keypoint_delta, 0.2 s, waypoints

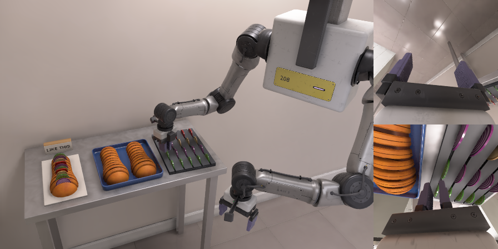R -66 836 1176, 0 100 -1, 69 1 73, 17. L 196 811 755, 0 100 0, -79 0 62, 94. Camera 917, 2 52 85, 100 -4 0

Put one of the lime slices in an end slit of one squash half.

R508513514491500514506500494 L500500500
